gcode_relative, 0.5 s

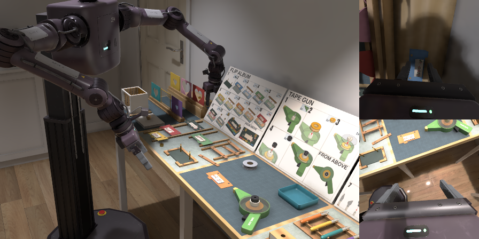R 420 -332 145, 44 25 -86, 50 -86 0, 110. L 436 555 42, -10 10 -99, 71 70 0, 44. Camera 899 -1435 771, -29 88 -38, 95 31 0

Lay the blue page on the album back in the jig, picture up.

T2 G91 G1 X2.1 Y-1.2 Z-24.1 A-0.4 B-0.4 C0.0 S44.4
